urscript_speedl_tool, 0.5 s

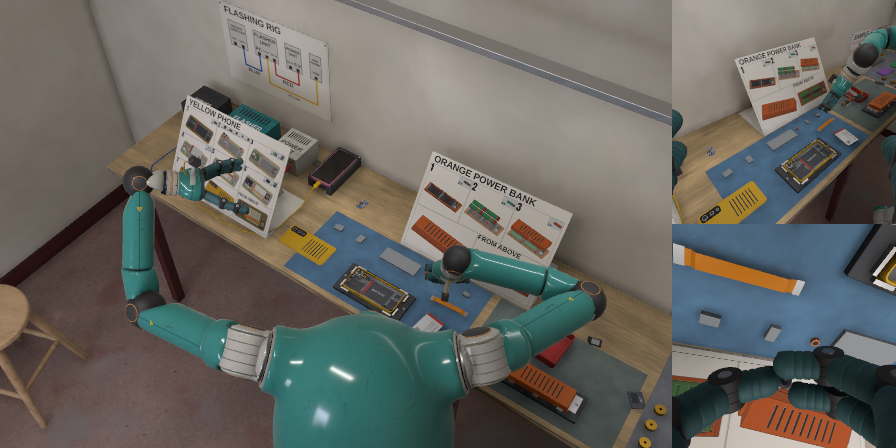R 247 1512 1119, -1 90 44, -98 -10 18, 0, tips 0 -11 130, 12 2 128, -12 10 131. L -268 1187 1164, 94 30 19, 19 4 -98, 126, tips 0 75 145, 12 -74 147, -12 -74 147. Base. Camera 1609, -2 75 66, 100 3 0

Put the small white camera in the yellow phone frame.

speedl(in_tool([-0.005, 0.213, 0.043, -0.32, -0.10, 0.27]), a=5) # right
rq_move(255) # right
set_thumb([0.000, 0.000, 0.000]) # right
set_index([0.000, 0.000, 0.000]) # right
set_middle([0.000, 0.000, 0.000]) # right
speedl(in_tool([0.000, 0.000, 0.000, 0.00, 0.00, 0.00]), a=5) # left
rq_move(0) # left
set_thumb([0.000, 0.000, 0.000]) # left
set_index([0.000, 0.000, 0.000]) # left
set_middle([0.000, 0.000, 0.000]) # left
set_base([0.000, 0.000, 0.000])
